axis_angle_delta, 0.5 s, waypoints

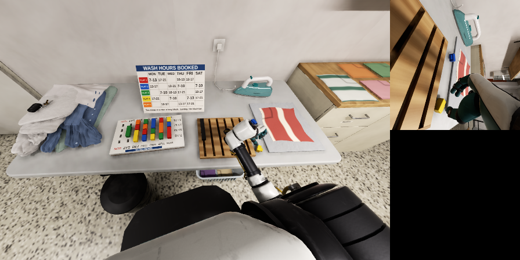R 333 -469 812, -39 -42 -82, 73 -68 0, 31, tips 15 24 125, 24 70 125, 7 70 125, -10 40 66, -22 39 59. Base. Head -17 52. Camera 85 -27 1419, 55 -18 -81, -30 -95 1

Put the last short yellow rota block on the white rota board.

position: 0.0 0.0 0.0; rotation: -0.69 0.71 -0.10 0.1; thumb: 0.0 0.0 0.0; index: 0.0 0.0 0.0; middle: 0.0 0.0 0.0; ring: 0.0 0.0 0.0; little: 0.0 0.0 0.0
base: 0.0 0.0 -1.8
head: 0.1 -0.1
